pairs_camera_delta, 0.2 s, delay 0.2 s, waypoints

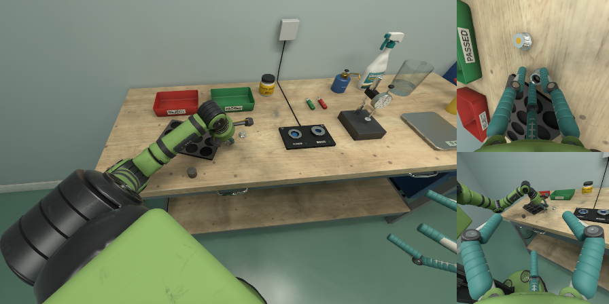R 305 111 320, -69 -51 52, 68 -70 21, 102. L 4 -58 751, 22 20 95, 59 75 -30, 28. Camera 1467, 0 -65 -76

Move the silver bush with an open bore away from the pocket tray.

R: position x=+0 y=+0 z=+0 grip=+1 | L: position x=+0 y=-6 z=-7 rotation rx=+0.0 ry=+0.5 rz=+0.4 grip=-10
